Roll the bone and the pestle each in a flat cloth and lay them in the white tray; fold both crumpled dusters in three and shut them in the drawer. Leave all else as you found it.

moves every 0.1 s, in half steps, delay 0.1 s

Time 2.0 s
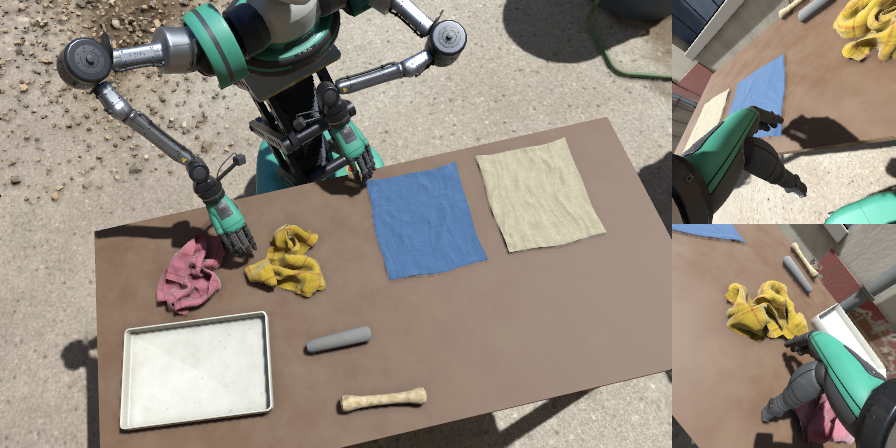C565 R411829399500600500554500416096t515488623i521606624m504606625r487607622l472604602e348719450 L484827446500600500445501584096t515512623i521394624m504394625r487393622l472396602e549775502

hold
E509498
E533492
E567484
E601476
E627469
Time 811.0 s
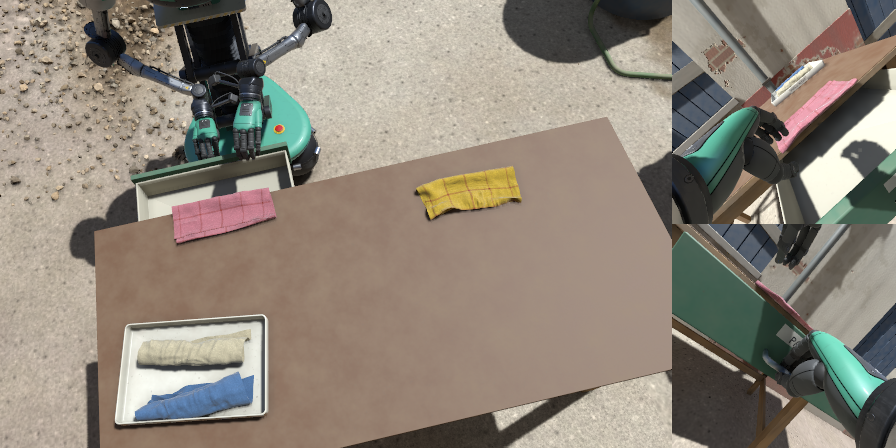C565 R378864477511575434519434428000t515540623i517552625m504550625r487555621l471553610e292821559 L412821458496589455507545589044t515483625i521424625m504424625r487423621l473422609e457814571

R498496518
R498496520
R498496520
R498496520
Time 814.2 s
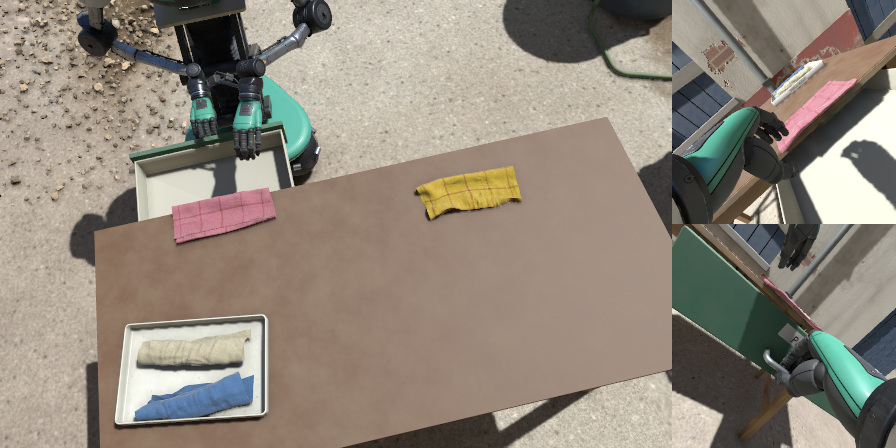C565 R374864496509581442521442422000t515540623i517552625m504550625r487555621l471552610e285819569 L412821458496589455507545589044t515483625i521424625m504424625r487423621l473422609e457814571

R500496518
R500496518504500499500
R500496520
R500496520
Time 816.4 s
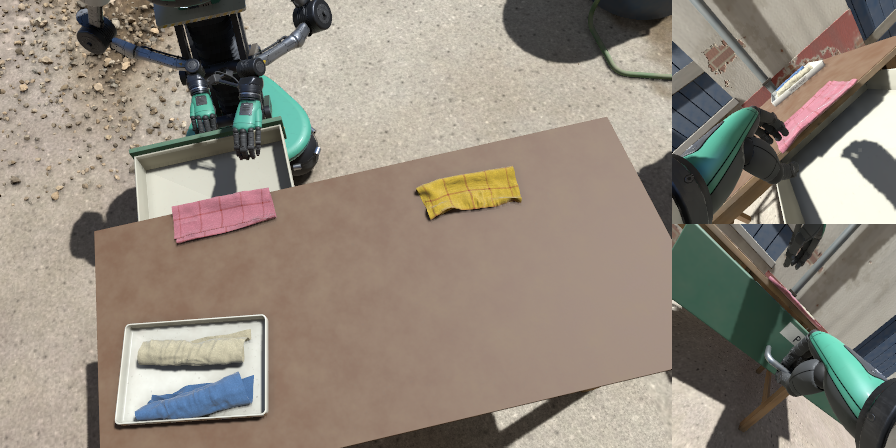C565 R373865500506583445524446420000t515542623i517552625m504550624r487555621l471552610e284819571 L412821458496589455507545589044t515483625i521424625m504424625r487423621l473422609e457814571

R500498502t502515493i503489496m501496498r500498499l501499500
R499496504501502496500t500503499i500499500m500499500r500499500l500499500
R501494506501502494500t499498500i496502500m500501500r500501500l500501500
R501496506t499498500i497502500m500502500r500502500l499502500
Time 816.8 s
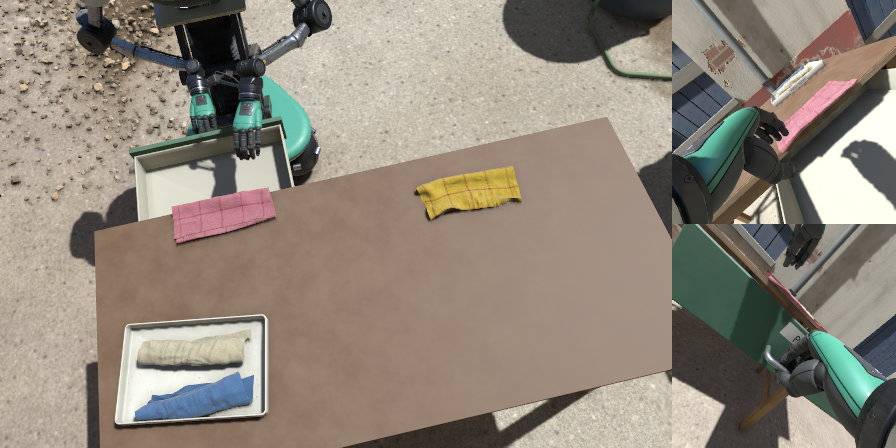C565 R373865500506583445524446420000t516541623i521553625m504550625r487555621l472552610e284819571 L412821458496589455507545589044t515483625i521424625m504424625r487423621l473422609e457814571

Rt500498499i498502499m500502499r500502499l500502500
Rt500498500i499502500m500502499r500502500l499502500
Rt500493500i499507499m500509499r500504499l501507500
Rt500490501i500512499m500511499r501506499l502517499
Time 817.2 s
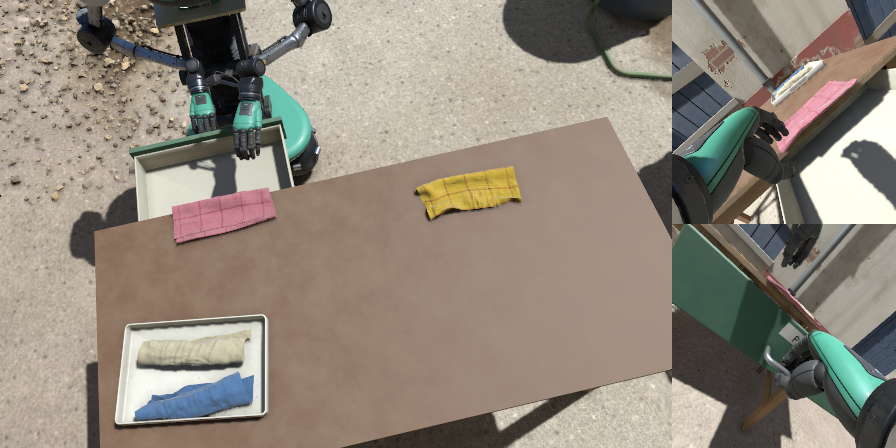C565 R373864501507584446522445419002t515538623i517556625m504554625r487558621l471554610e284819571 L412821458496589455507545589044t515483625i521424625m504424625r487423621l473422609e457814571

Rt500492501i502509500m500511499r500509500l502513499
Rt500495501m500507501r500506501
Ri503500501m500502501l500501500
hold
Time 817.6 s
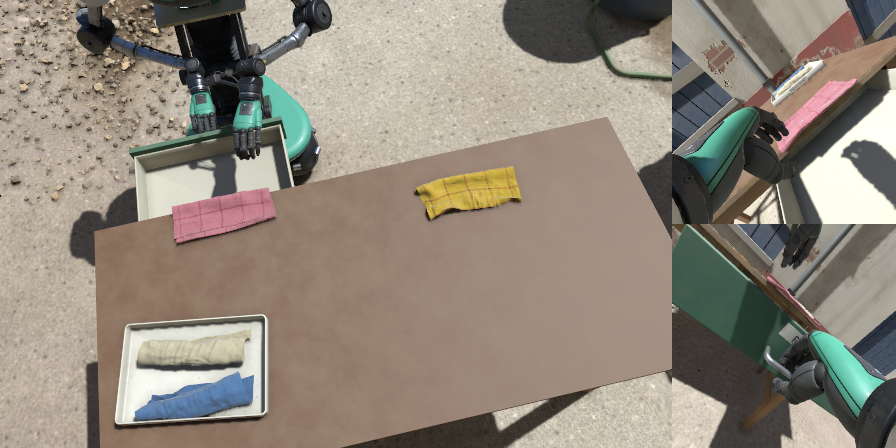C565 R373864501507584446522445419023t515529624i518567625m504566624r487567621l473569609e284818571 L412821458496589455507545589044t515483625i521424625m504424625r487423621l473422609e457814571

hold
Ri501500500
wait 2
R500496502t500496500i500505500m501505501r500504500l500504500 Lt500504500i500496500m500496500r500496500l500496500
R499492504t500490500i500510500m501511500r500509500l500510500 Lt500508500i500492500m500492500r500492500l500492500
R498486508t500485500i500515500m501515500r500511500l501512500
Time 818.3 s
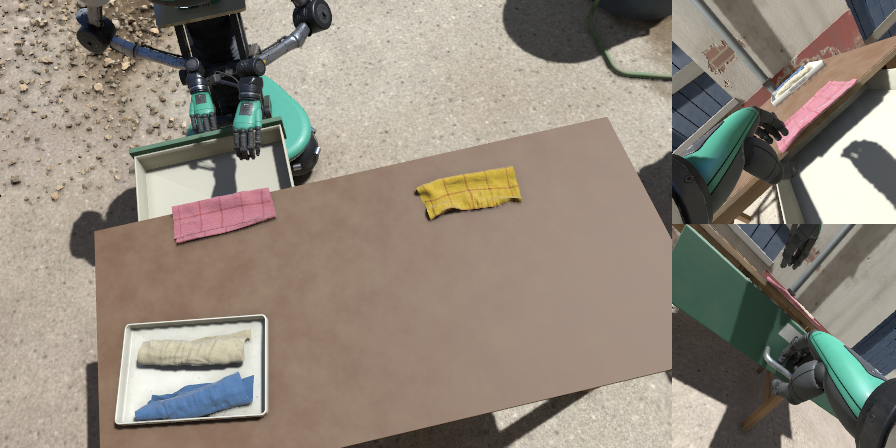C565 R373864501507584445522445419028t515525624i521569625m504568625r487570621l472571609e284818571 L412821458496589455507545589048t515485625i521422625m504422625r487421621l472419609e457814571

R496480509t500486500i500513500m500522499r500512500l501511500 Ll500496500
R496472509500500498500m500520500r500509500 Lm500498500
R494466507502500498500m500518500l500504500 L500500498
R489456502507498497500m499514500l499503500
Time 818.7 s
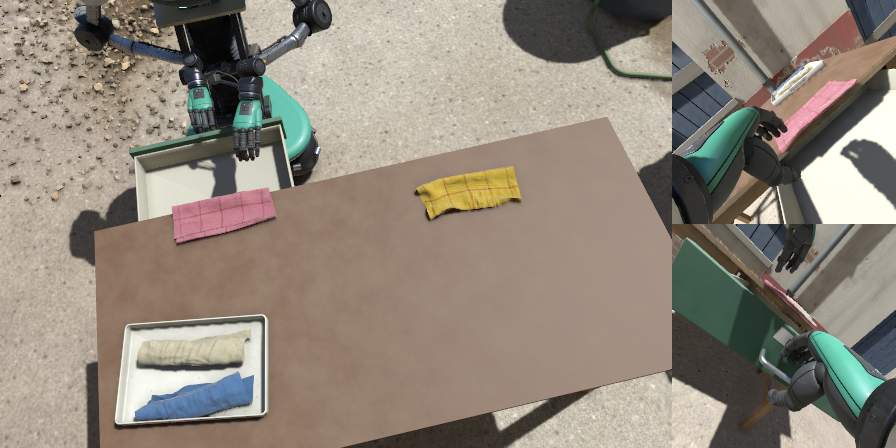C565 R372860504508584446522446419058t515510624i521583625m505584624r487583622l473584609e282818573 L412820458496589455507545589059t515491625i521416625m504416625r487415621l472413609e457814571

R486450499511496496500
R481444492513494497500m499508500 L500500500
R477440485515494497500m499506500e464478476
R474438478515494499500m499502500e464476468
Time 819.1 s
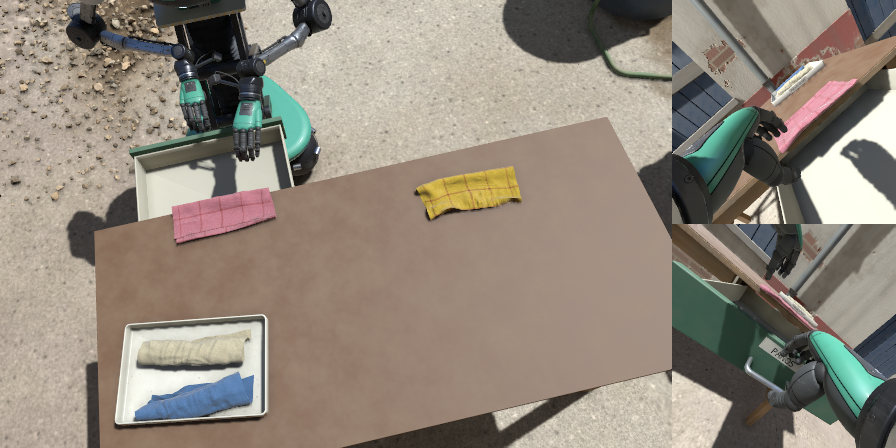C565 R369850504511587452523451416063t515509624i521584625m504592625r487584622l472587609e277815572 L412821458496589455507545589060t515491625i521416625m504416625r487415621l472413609e457814571

R473438472512492500500m500498501
R472440466510492502500m500492501
R472444459508492502500m501492500 L500500498
R474450446504492501500m500494500 L501502496498500500500
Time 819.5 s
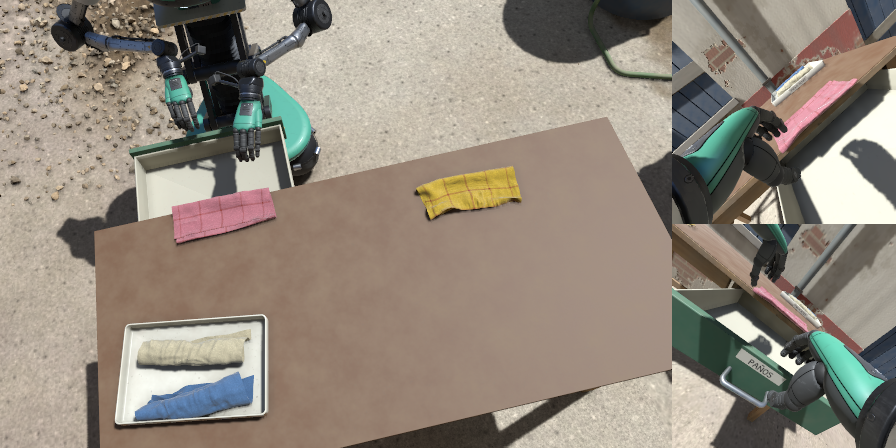C565 R364838498513591460528458413062t515509624i521584625m504589625r487584622l472587609e270810566 L412821458496589455507545589060t515491625i521416625m504416625r487415621l472413609e457814571

R479458432500490500500m500497500 L504502493496500501500
R486468418495490497500 L504504489494500501500
R491474406489490496500e488474451 L505506485494500501500
R492478400487490493500 L505506485494500501500
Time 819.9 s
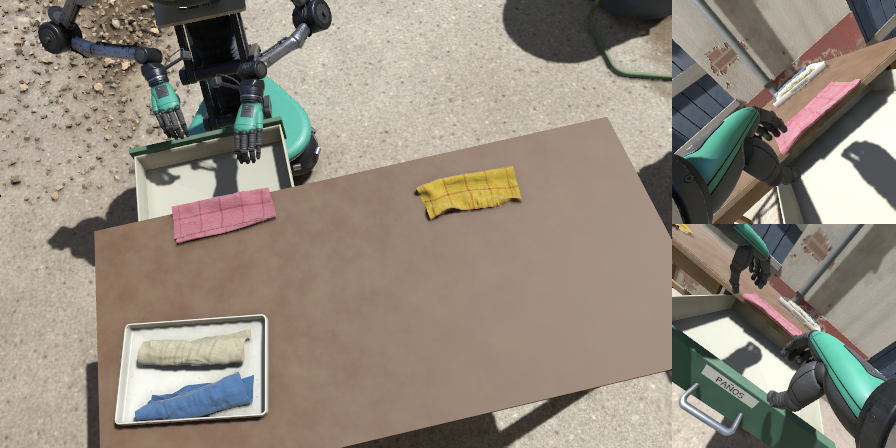C565 R360831483516590460533457416060t515509624i521584625m504585625r487584622l472587609e265804556 L413821456496588452507548588060t515491625i521416625m504416625r487415621l472413609e457814572

R492480398487490495500 L506506483492500500500
R496488401487492493500 L506510481492500500500
R499494404487492493500 L507514477492500500500
R503506405487494493500 L510520471490500500500
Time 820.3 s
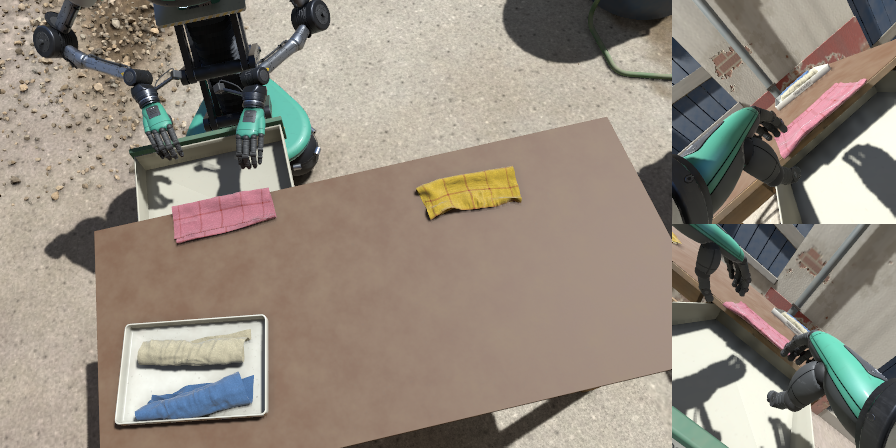C565 R359827463522586454536449422060t515509624i521584625m504584625r487584622l472587609e265801547 L414823452496585448507552585060t515491625i521416625m504416625r487415621l472413609e456815572

R507514407487496495500 L509524467487500501500
R510524410489498496500e542522466 L510530463489500502500
R512528411489500496500e548520465 L510530461489500502500
R514530413491500494500e552520466 L510530461490500500500
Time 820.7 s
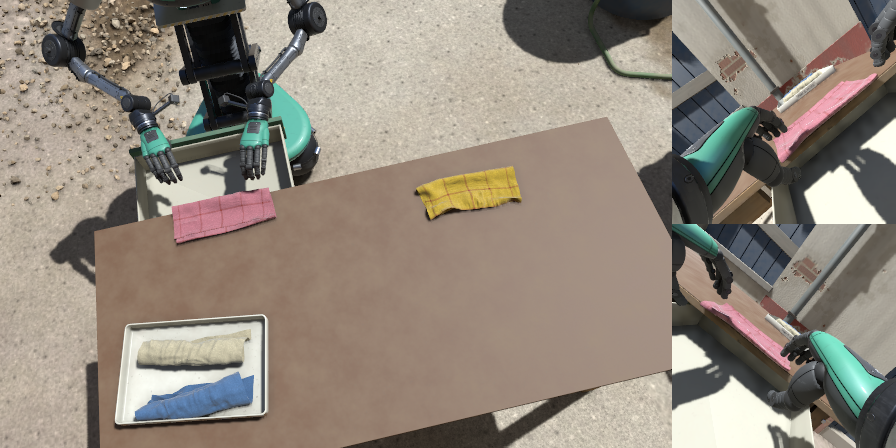C565 R361830444527581448537442428060t515509624i521584625m504584625r487584622l472587609e271803541 L416828445495581442506558581060t515491625i521416625m504416625r487415621l472413609e453816570

R515526419491498496500 L510526461490500500500
R512524431493498496500 L509524465492500500500
R512520443495500497500 L509518467494500501500
R508514459496500499500 L506512473496500501500
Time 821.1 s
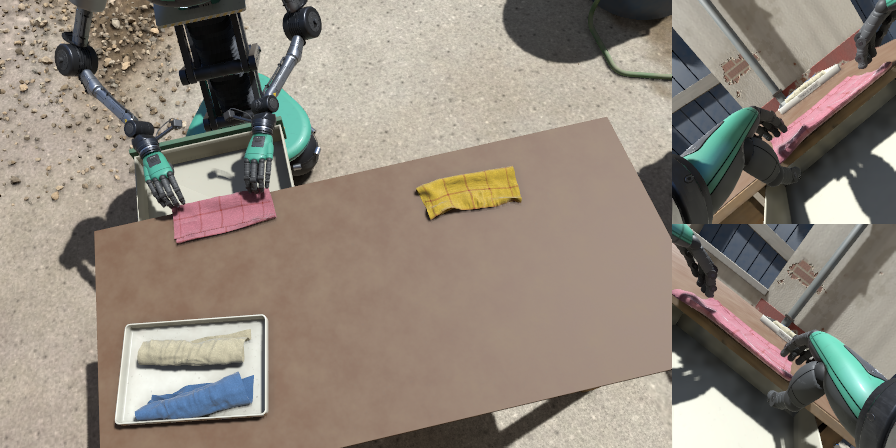C565 R363834428530577444535437431060t515509624i521584625m504584625r487584622l472587609e281806533 L418833437495578437506563577060t515491625i521416625m504416625r487415621l472413609e449816567

R508508473 L504506478
R503504484 L503504486
R504504493 L502502492
R501502496 L501500496
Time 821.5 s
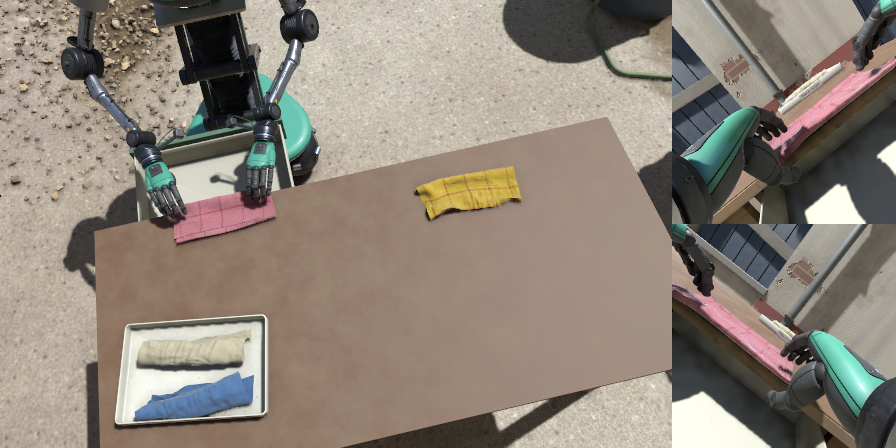C565 R364836422530577443535436432060t515509624i521584625m504584625r487584622l472587609e286807530 L419835432494577436506564577060t515491625i521416625m504416625r487415621l472413609e447815563

hold
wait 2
L500500502
R500502500 L500504502
R500508500 L500508500
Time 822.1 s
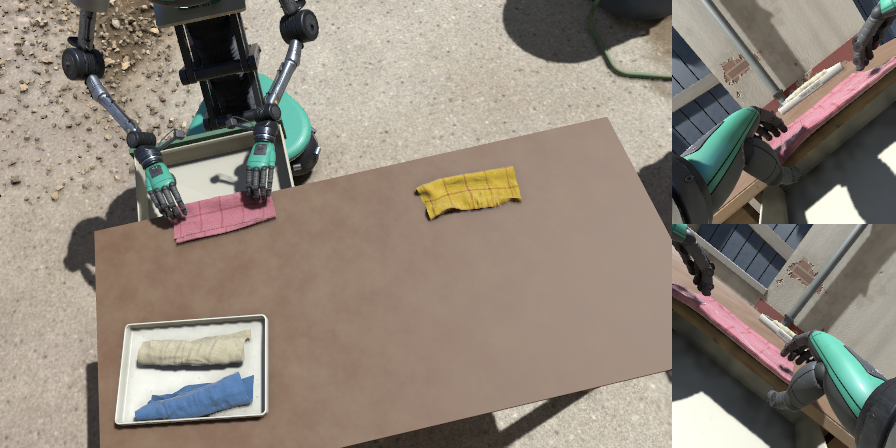C565 R364836422530576443535436432060t515509624i521584625m504584625r487584622l472587609e287807530 L419835432495577436506564577060t515491625i521416625m504416625r487415621l472413609e447815563

R500512500 L500510500
R500514500 L500512500
R500510500 L500512500
R500508502 L500508500
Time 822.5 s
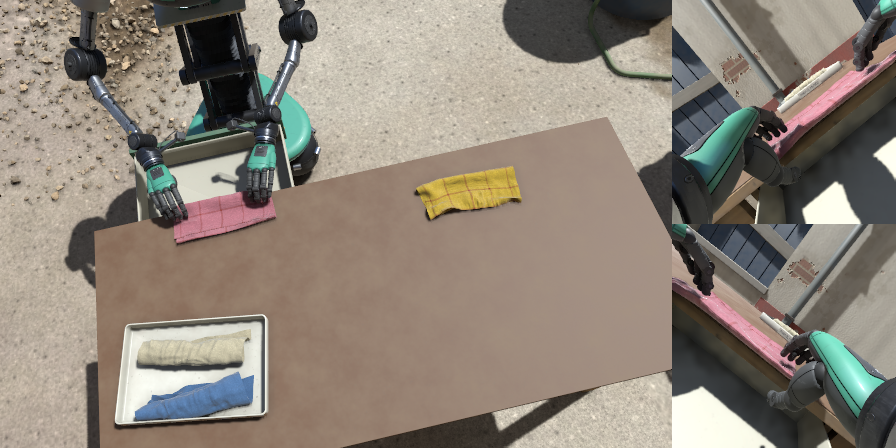C565 R364839422530577443535436432060t515509624i521584625m504584625r487584622l472587609e288808530 L419838432494577436506564577060t515491625i521416625m504416625r487415621l472413609e446816563

R500504500 L500504500
R500502500
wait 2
R500500500
R500502500 L500502500
R500504500
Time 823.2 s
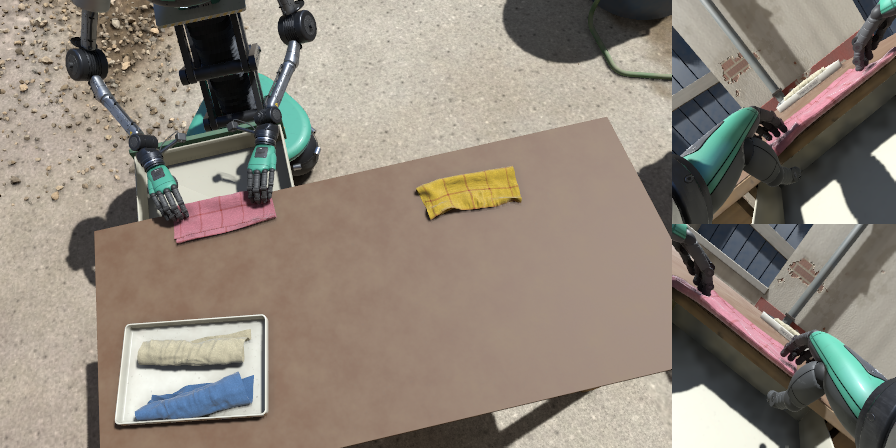C565 R364840422530577443535436432060t515509624i521584625m504584625r487584622l472587609e289809531 L419839432494577436506564577060t515491625i521416625m504416625r487415621l472413609e446816563

R500504502
R500504502 L500502502
hold
R500502500 L500502500
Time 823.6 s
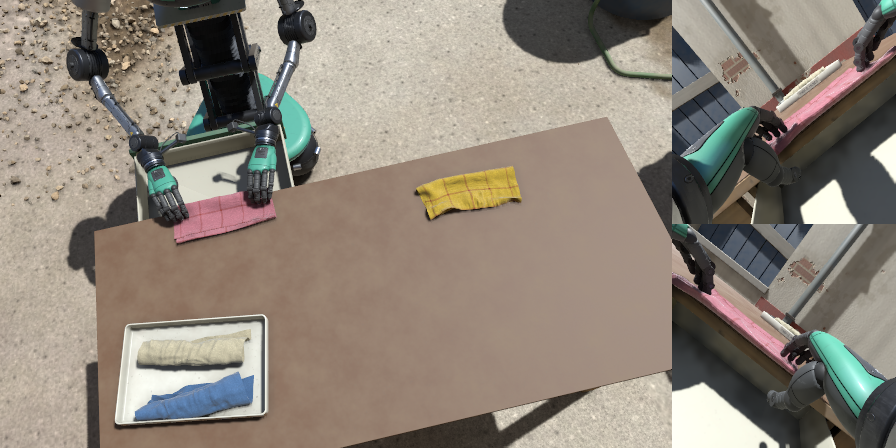C565 R364841422530576443535436432060t515509624i521584625m504584625r487584622l472587609e289809531 L419839432494577436506564576060t515491625i521416625m504416625r487415621l472413609e445816563

R502502500 L502502500
R502504500 L500502500
R500504500 L500502500
R500504500 L500502500
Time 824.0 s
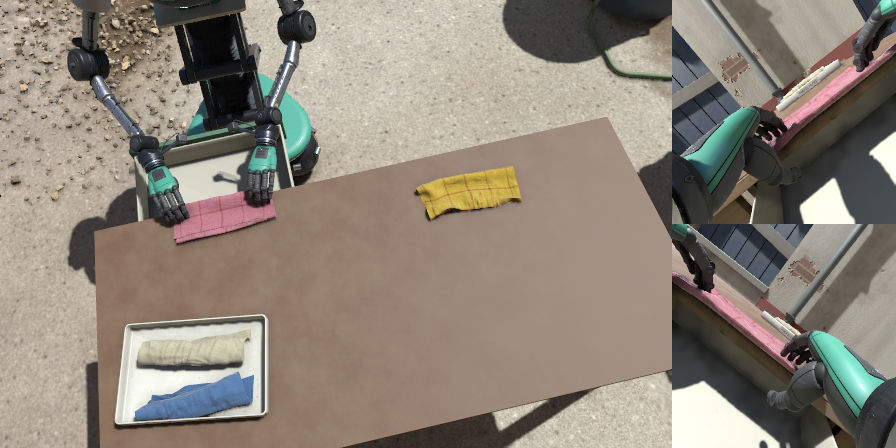C565 R365841422530577443535436432060t515509624i521584625m504584625r487584622l472587609e290809531 L419840432495577436506564577060t515491625i521416625m504416625r487415621l472413609e445816564

R500504500
R500504500 L500502500
L500502500
hold
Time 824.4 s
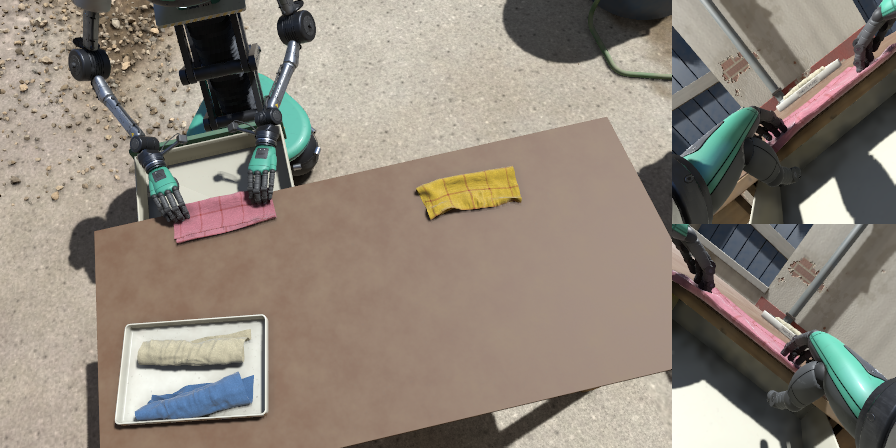C565 R365842422530576443535435432060t515509624i521584625m504585625r487584622l472587609e290810532 L419840432494577436506564576060t515491625i521416625m504416625r487415621l472413609e445816563

hold
hold
R500502500
Rm500499500 L500502500
hold
Rm501498500 L500504500i499500501m500501500
R500504500
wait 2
Rm500497500 Li500502500
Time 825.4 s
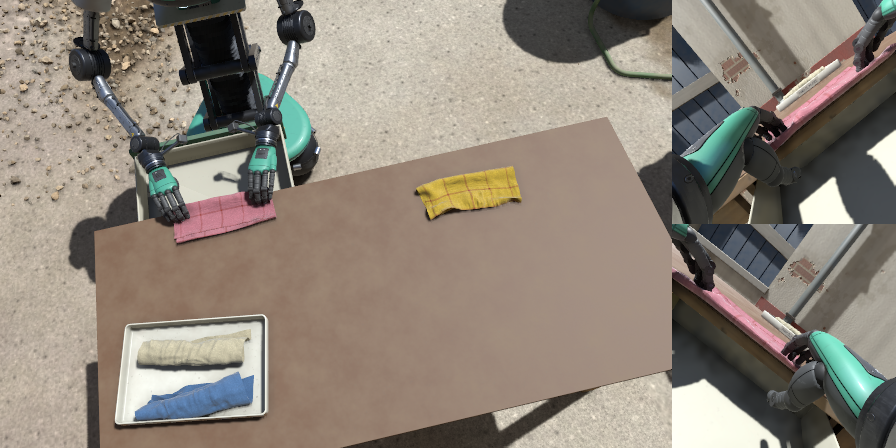C565 R364842422530576442535435432061t515509624i521585625m504585625r487584622l472587609e290810532 L419840432494576436506565576061t515491625i521415626m504415625r487415621l472413609e445816564

R500504498 L500504498
hold
L500504500
R500504502m500497500 L500506502i500502499
R499504504m500496500 L499504504m500502500
R498504510i500498500 L498504510i501503499
R497504514 L497504516
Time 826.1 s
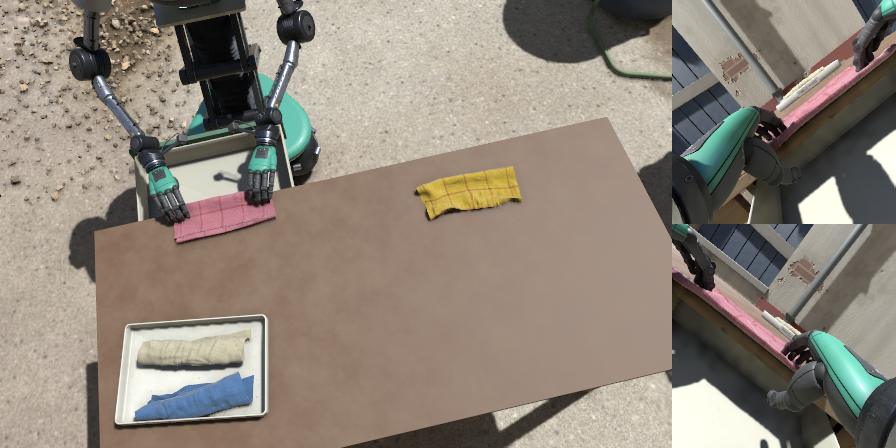C565 R364842422530576442535435432061t515509624i521585625m504586625r487584622l472587609e290810532 L419840433494576436506565576061t515491625i521415625m504415625r487415621l472413609e445817564

R496504518 L496504520
R496504518 L496504520
R496504518 L496504518m500503500
R496504518m500495499 L498504518i500503501
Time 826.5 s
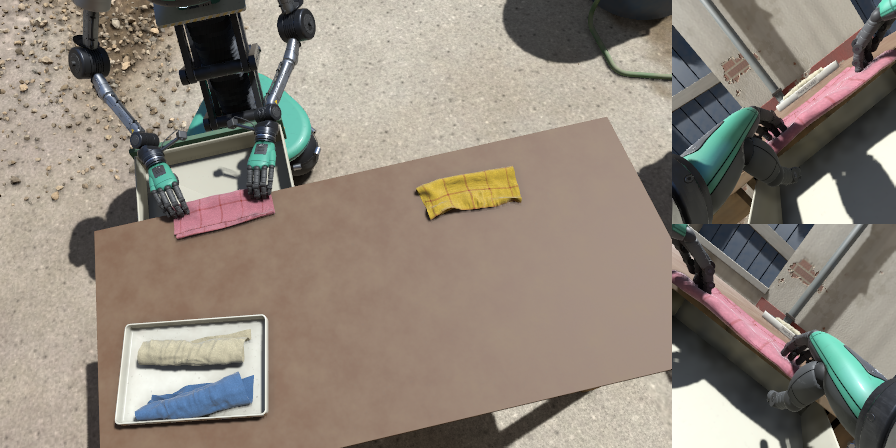C565 R364842426530576442535435433061t515509624i521585625m504585625r487584622l472587609e289811535 L418840436494576436506565576061t515491625i522415625m504415625r487415621l472413609e445818567

R497504516 L499504514
R498504512i500498500 L500504510i499503501
L499504506
Lm500504499
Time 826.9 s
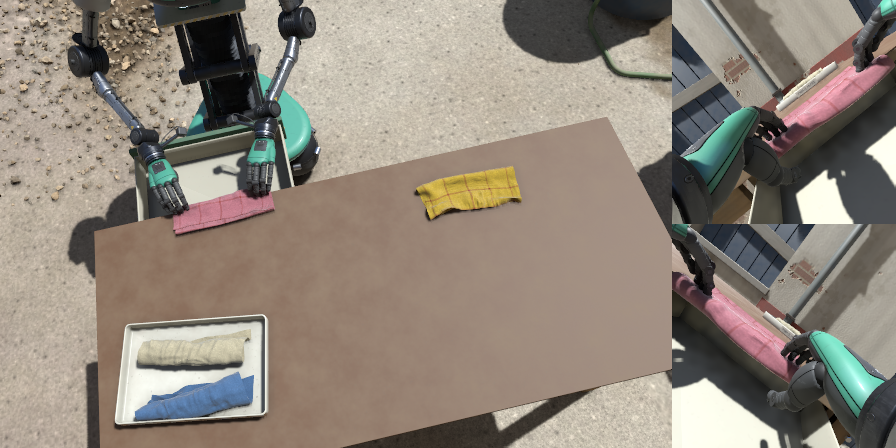C565 R363842429530576442535435432060t515509624i521584625m504584625r487584622l472587609e287812537 L418840439494576436506565576061t515491625i521415626m504415625r487415621l472413609e445819570

hold
Rm500496500
hold
Li500503499
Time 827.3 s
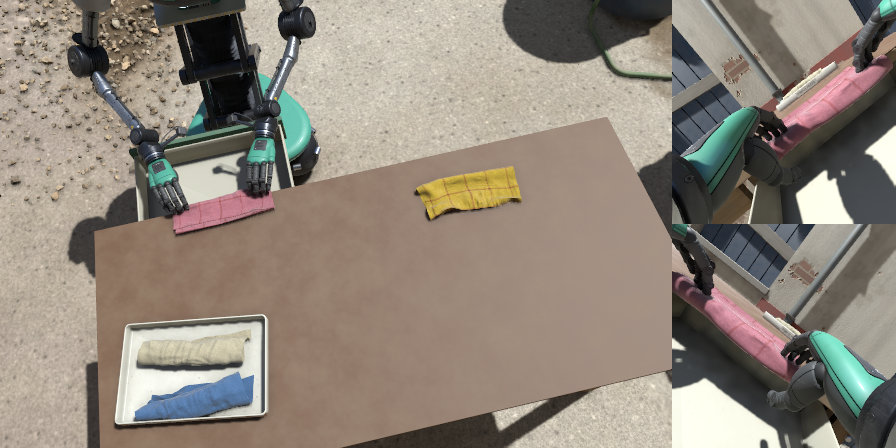C565 R363842429530576442535435433060t515509624i521584625m504585625r487584622l472587609e287812537 L418840439494576436506565576060t515491625i521416626m504416625r487415621l472413609e445819570

hold
Lm500502500
Li500501500
R498504498500500498500 L500506498500500500500
R499502496498500498500 L500504498498498500500m500502501
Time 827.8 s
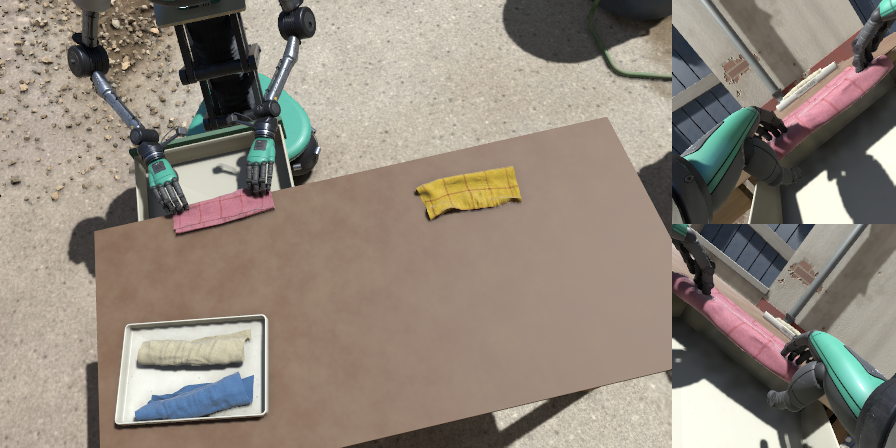C565 R363842429530576442535435433060t515509624i521584625m504584625r487584622l472587609e287812537 L418840439494576436506565576059t515491625i521417625m504416625r487415621l472413609e445819570

R501504494496500497500m500496500 L501506496496498499500
R501506494495500497500 L502506492494500501500
R502508492493502496500 L502508490492500500500i501500500
R502508492491502496500i500501500m499498501 L502506490492500500500m500501500
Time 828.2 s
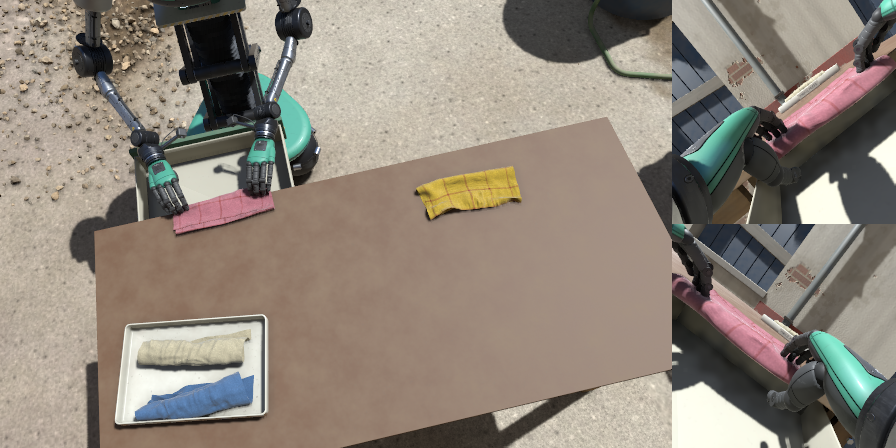C565 R363842428532573440534432435058t515509624i521583625m504583625r487584622l472587609e289813539 L418840438495573432506568573059t515491625i521417625m504417626r487415621l472413609e442820571

R502506490491500496500 L502506492490500500500i500500501
R500506490493500496500m500499501 L502506490490500500500m501500500
R502504490493500494500 L502506492491500502500
R502506492493500494500 L502504492492500500500
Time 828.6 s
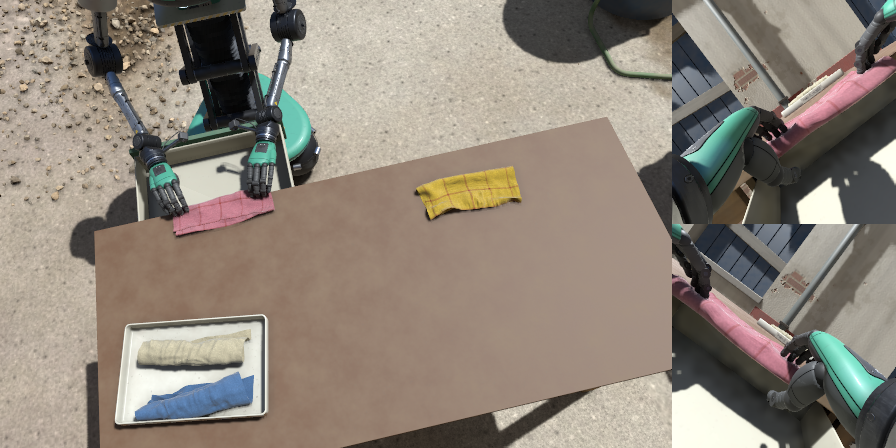C565 R364842426534568435532427440059t515509624i521584625m504582626r487584622l472587609e295817542 L418841436494568427506573568060t515491625i521416626m504416626r487415621l472413609e438821571

R502504492493500496500m500501500 L502504492492500500500
R501504494495502497500 L502504492494500501500m499500500
R501502496
Li500500499
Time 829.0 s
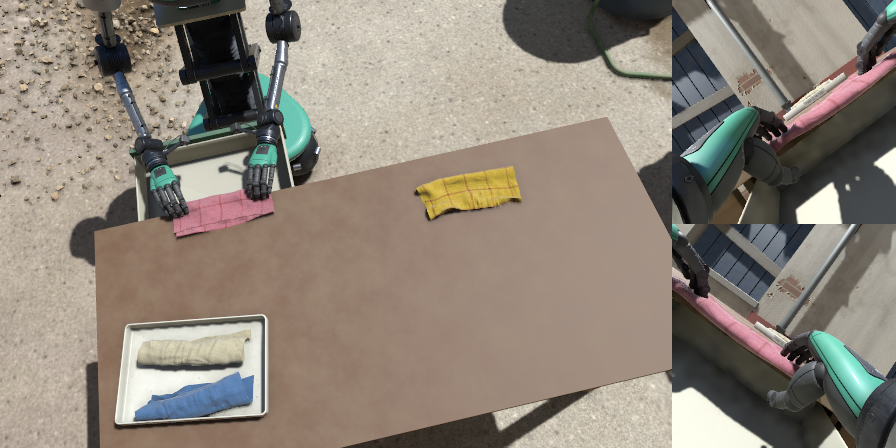C565 R364843425536564432529423443059t515509624i521584625m504584626r487584622l472587609e301820544 L418841435494564424505576564060t515491625i521416626m504416625r487415621l472413609e434822571

R500500498500500500500
Rm500500499
hold
Rt500504500i500496500m500495500r500496500l500496500 Lt500497500i500505500m500504500r501504500l500504500
R500498498t500506500i500495500m500495500r500495500l500495500 L498500498500498500500t500496500m500505500r501505500l500506500
R501498496500498502500i500495500m500495500r500495500l500496500 L499498496t500496500i500506501m500505500r500505500l500505500
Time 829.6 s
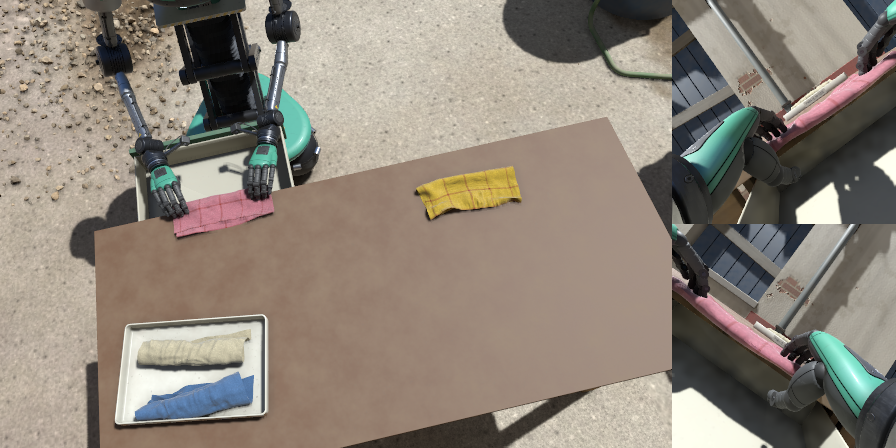C565 R364843424536564432529423443056t515511624i521582625m504583625r487582622l472584609e302820545 L418841435494564424505577564058t515490625i521417625m504417626r488417621l472416609e433822570

R501498496t500505500i500495500m500495500r500495500l500496500 L499498496t500496500m500505500r500505500l500505500
R501496496t500504500i500495500m500495500r500495500l500496500 L501498494500500500500t500496500i500505500m500505500r500505500l500505500
R501496496t500504500i500495500m500495500r500495500l500496500 L501498494t500496500i500506500m500506500r500505500l500505500
R501496496t500504500i500495500m500495500r500495500l500496500 L501498494t500496500m500506500r500505500l500505500
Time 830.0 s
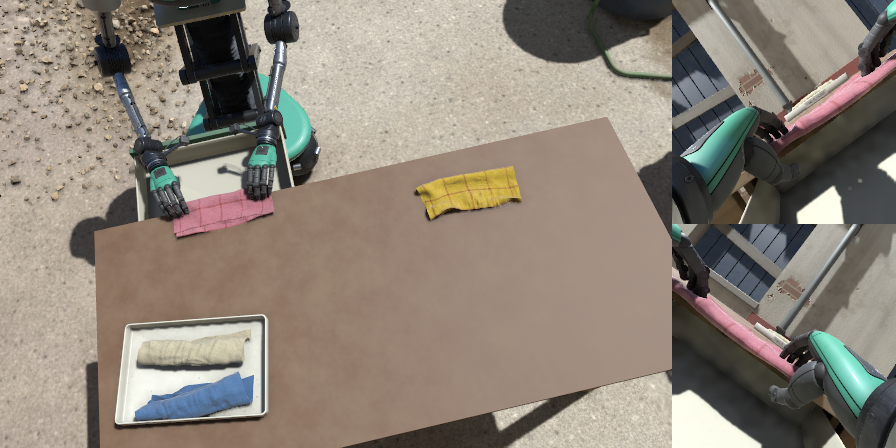C565 R365842424536564432530423444046t515517624i521578625m504578625r487576622l472579609e302819543 L418841434494564423505577564048t515485625i521422626m504421626r488423622l472423609e432821570

R501496496i500495500m500495500r500495500l500495500 L499498496t500496500i500506500m500506500r500505500l500505500
R503496496t500503500i500495500m500495500r500495500l500495500 L499498496t500496500i500506500m500506500r500505500l500505500
R503496495t500503500i500494500m500494500r500495500l500495500 L499498496t500495500i500507500m500506500r500505500l500505500
R503496496t500504500i500494500m500494500r500495500l500495500 L501498496t500495500i500507500m500506500r500505500l500505500
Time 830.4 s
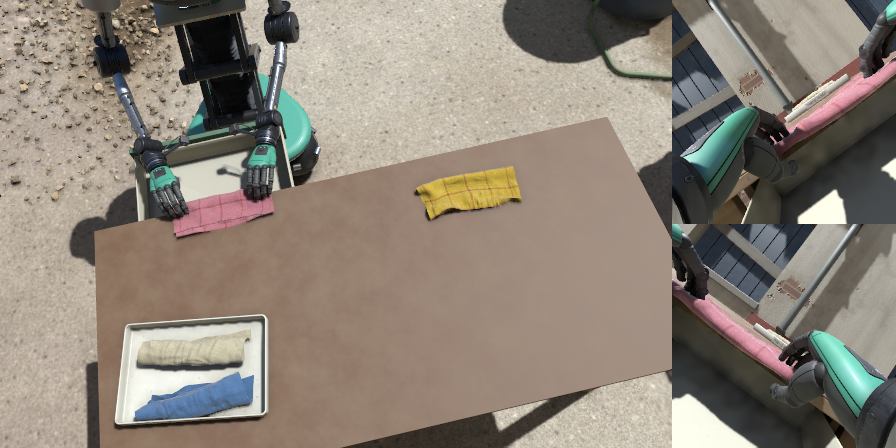C565 R365841423536564432530423443037t515521624i521573626m504573626r487571622l472573609e301819543 L418839433494564423505577564038t515480625i521427626m504427626r488428622l472429609e433821569

R500496498i500494500m500494500r500495500l500495500 L500498498t500495499i500508499m500506499r500505500l500505500
R500496500t499504500i500494499m500494499r500494500l500495500 L498498500t500495500i500508499m500507499r500505500l500505500
R502496500t499504500i500493499m500493499r500494500l500494500 L498498502t500495500i500508499m500507499r500506500l500505500
R502496502t500504500i500494499m500494499r500494500l500494500 L497498504i500507499r500506500l500505500
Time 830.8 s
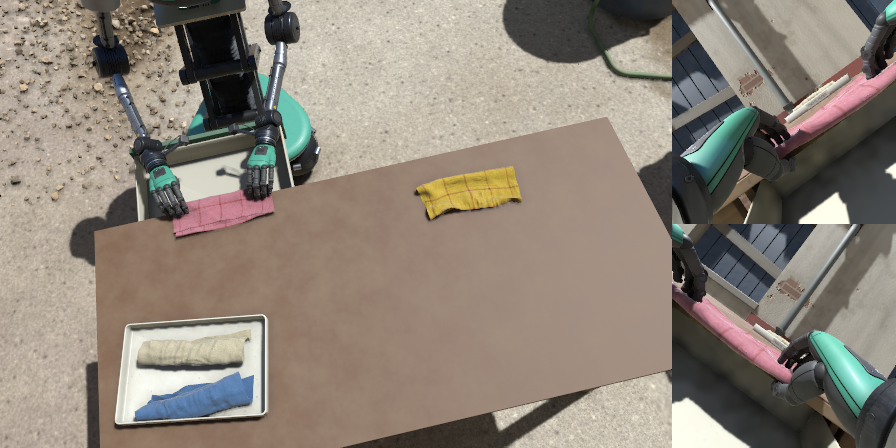C565 R365840423536564432530423444027t515525624i521567625m504567626r487565622l472567609e301819542 L418838433494564423505577564026t515474624i521433626m504433626r488434622l472436609e433821568

R502496502t500504500i500495500m500494500r500494500l500494500 L497498504t500495500i500507500m500506500r500506500l500505500
R499496504t500504500i500496500m500494500r500494499l501494500 L497498504t500495500i500506500m500506500r500506500l501505500
R502496502t500504500i500495500m500494500r500493499l501494500 L497498504t499495500i500507500m500506500r500506499l501505500
R502496502t500505500i500495500m500493499r500493499l500494500 L497498504t499495500i500509499m500507499r500507499l500505500
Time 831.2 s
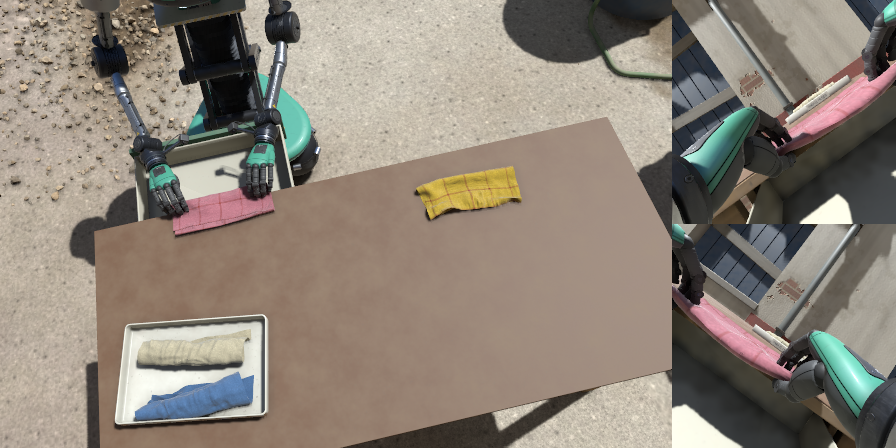C565 R365839423535564432530423444017t515530624i521562625m504562626r487559622l472559609e300818542 L417837433494564423505577564015t516469625i522438626m504438626r487441622l472442609e433821569

R502496502t500505500i500495500m500493499r501494500l500494500 L499498504t500495500i499509499m500507499r500506499l500505500
R499496504t500505500i500494500m500493499r501494500l500494500 L499498504t500494500i499509499m500507499r500505500l500505500
R499496504t500505500i500494500m500494500r500494500l500495500 L499498504t500494500m500506500r500505500l500505500
Rt500505500i500493499m500494499r500494499 Lt500493499i500504498m500507499r500505500
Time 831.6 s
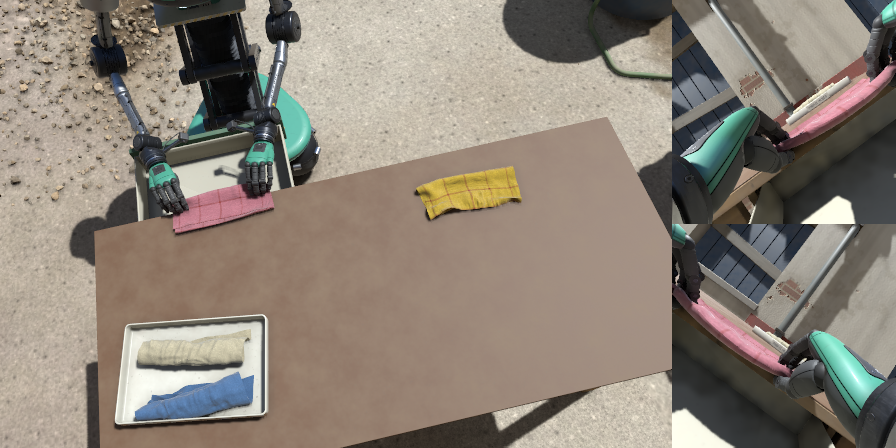C565 R365838424535564432530423444006t515535625i521556626m504555626r488552622l472551610e299818542 L417836434494564423505577564005t515464625i521443627m504444626r487447622l472448609e434821569

Rt500506500i500492499m500493499 Lt500491499m500508499r500505500
R500500500t500508499i500492498m501492499 L500502500t500494499i500507498m500503498
R500502500t500508498i499495499m501496499 Lt501490497i499510498m501504497
Rt501515496i498492498m501494497 Lt501485494i499513496m501506496
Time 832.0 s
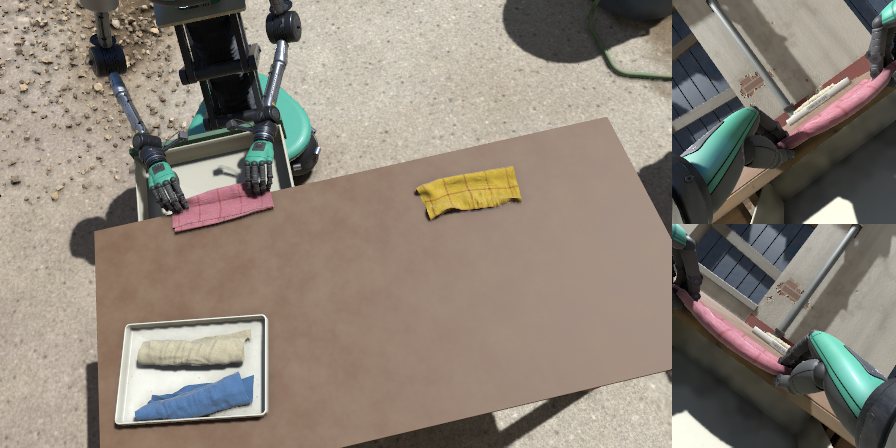C565 R365837424535564432530423444003t515534626i522553626m504552628r487549622l472549610e298818542 L417835434494564423505577564002t515462626i522444627m503446627r487450623l472451609e434821570

Rt501520494i498489496m501492496 Lt501482493i499514495m501507497
Rt501521493
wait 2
R500502500 L502504500
R500500502504502501500 L502500502
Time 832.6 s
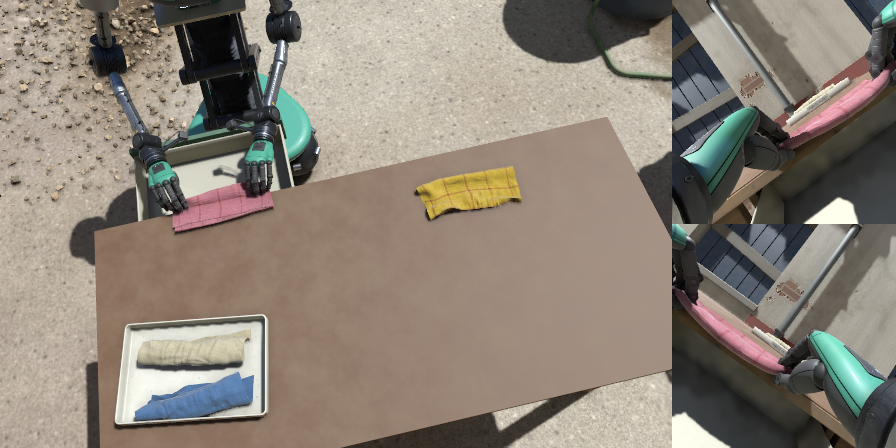C565 R365837424536564432530423444002t515536626i521553626m504553628r487548622l472549610e298818542 L417835434494564423505577564001t516463625i522445627m504447626r487451623l472451609e434821570

R500492502 L501494504504500499500
R499484504504500501500 L499486504
R499476504506500501500 L499474504506500499500
R497466504508500502500 L499468504508500500500
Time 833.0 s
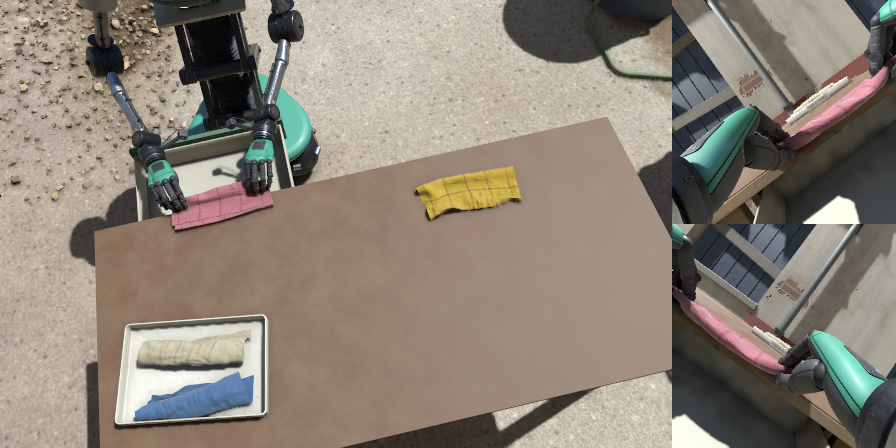C565 R365835425535565433530424442000t515537626i521553626m505552627r487548622l472549610e296817541 L417834435495565424505576565001t516462625i522446627m504447626r487452622l472451609e436821570

R497460504509500504500 L497462504508502500500
R497460504509500504500 L497460504510502500500
R497460504511500504500 L497460504513500499500
R497460505511500506500 L497460505513500499500
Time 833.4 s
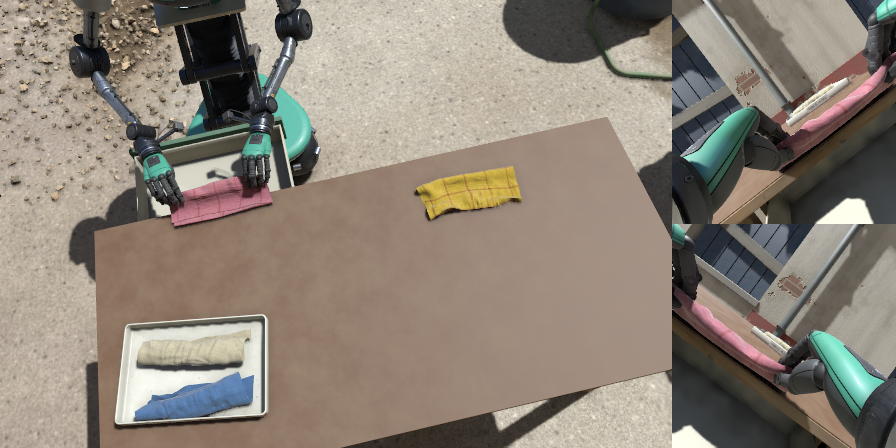C565 R365828425533570436531428438000t515537626i521553626m505552627r487548622l472549610e287811536 L416827436494570428506572569001t516462625i522446627m504447626r487452622l472451609e443819568

R496460509513500507500 L496462509513500499500
R495464513513500507500 L494464511515500499500
R492470517513498507500 L492470517516500499500
R489480522513498507500m500493496 L489478522516500499500
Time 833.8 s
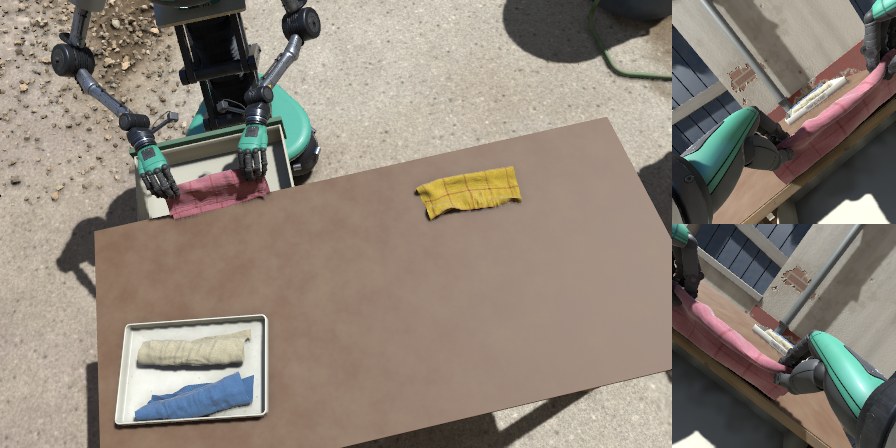C565 R364821427530576443534435432000t515537626i521553626m505552627r487548622l472549610e280803530 L416820437495576435506565576001t516462625i522446627m504447626r487452622l472451609e449815565

R488490528513500507500 L488490528515500499500
R487498534515500507500e470472498 L487498532515500499500
R486504536513500507500e471474500 L486506536515500499500
R487510534513500507500 L487510534515500499500
